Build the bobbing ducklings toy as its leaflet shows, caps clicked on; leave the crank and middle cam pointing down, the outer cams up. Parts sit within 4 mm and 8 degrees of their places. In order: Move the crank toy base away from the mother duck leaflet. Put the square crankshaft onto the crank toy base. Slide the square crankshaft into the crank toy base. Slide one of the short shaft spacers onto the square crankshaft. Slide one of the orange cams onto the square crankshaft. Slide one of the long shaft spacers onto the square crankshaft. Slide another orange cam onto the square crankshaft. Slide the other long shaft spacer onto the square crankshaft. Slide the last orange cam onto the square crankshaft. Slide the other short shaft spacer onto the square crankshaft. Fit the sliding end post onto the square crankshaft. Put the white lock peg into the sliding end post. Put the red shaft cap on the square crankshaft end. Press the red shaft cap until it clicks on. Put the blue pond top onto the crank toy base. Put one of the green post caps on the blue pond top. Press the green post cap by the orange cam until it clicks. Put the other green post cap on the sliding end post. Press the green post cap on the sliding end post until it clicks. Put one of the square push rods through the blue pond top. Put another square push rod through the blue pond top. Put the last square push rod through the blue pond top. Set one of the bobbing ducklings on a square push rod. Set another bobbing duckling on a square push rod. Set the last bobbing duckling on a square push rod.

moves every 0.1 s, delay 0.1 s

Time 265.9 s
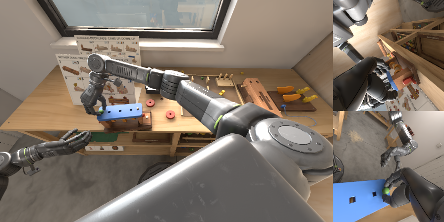C556 R422615326491600499446494416016t515531625i524562626m506562626r490540566l479539559e510574328 L405623299526531592405490530059t515490624i522416625m504416625r488415622l473414609e387597189 E473555

Rt500501500i500498499m500498499
Rt500505499i499496499m500497498r500500499l500501499
R502499500r500500497l501501498
R502498500l501500497
R501497500r500500497l501500497
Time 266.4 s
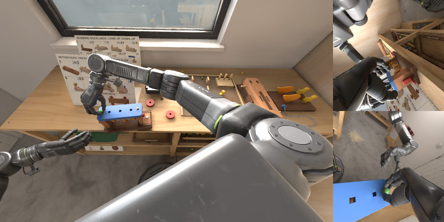C556 R422615326491600499446494416013t515532625i524561626m506561626r490540565l479540558e510574328 L405623299526531592405490530059t515490624i522416625m504416625r488415622l473414609e387597189 E473555

R501496500
R501495500
R502495500r500501498l500501499e500495502
R502496500
